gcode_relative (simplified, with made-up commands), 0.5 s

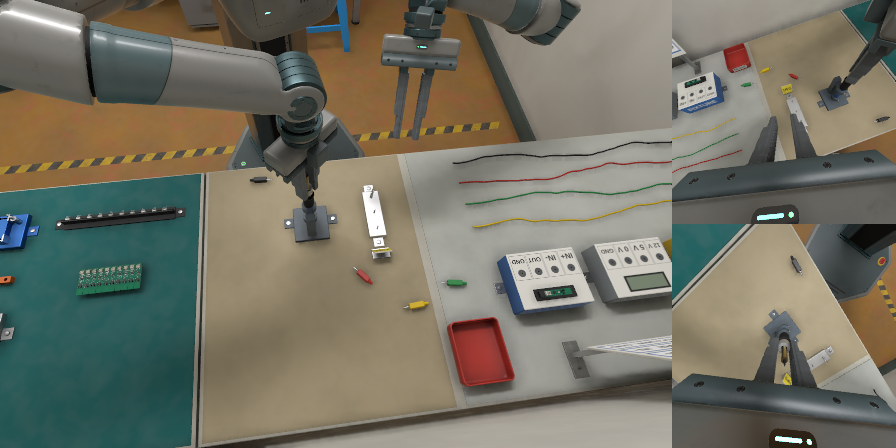R 508 -176 154, 0 0 -100, -37 93 0, 20. L 523 39 212, 47 -33 -82, -57 -82 0, 24. Base. Camera 856 -319 777, -36 22 -90, 50 87 1

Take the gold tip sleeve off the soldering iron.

T1 G91 G1 X-0.1 Y0.4 Z3.1 A0.0 B0.0 C0.2 S35.0
